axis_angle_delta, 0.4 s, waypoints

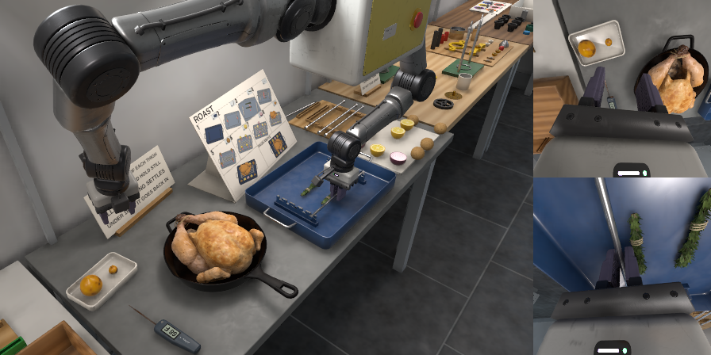R 49 -69 36, 0 0 -100, 100 2 0, 12. L 266 533 230, 30 -6 -95, -22 -98 -1, 50. Base. Camera -490 858 875, 54 -60 -60, -74 -67 0

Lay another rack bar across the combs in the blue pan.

right position: 0.0 0.0 1.9; gripper: 2.0
left position: 0.0 0.0 0.0
base: 0.0 0.0 0.0
